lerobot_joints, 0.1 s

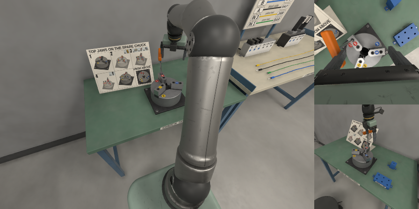R joints 26 24 11 80 -10 61 19, 609 -205 1096, 22 -14 -96, -54 -84 0, 110. Torso joints 480. Camera 3 123 1487, 60 -23 -77, -36 -93 0
{"j1.pos": 26.1, "j2.pos": 24.3, "j3.pos": 10.8, "j4.pos": 80.1, "j5.pos": -9.6, "j6.pos": 61.4, "j7.pos": 19.2, "grip.pos": 100, "t1.pos": 479.7}

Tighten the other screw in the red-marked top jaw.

{"j1.pos": 22.5, "j2.pos": 27.7, "j3.pos": 10.7, "j4.pos": 74.9, "j5.pos": -10.9, "j6.pos": 63.8, "j7.pos": 22.3, "grip.pos": 100, "t1.pos": 479.6}
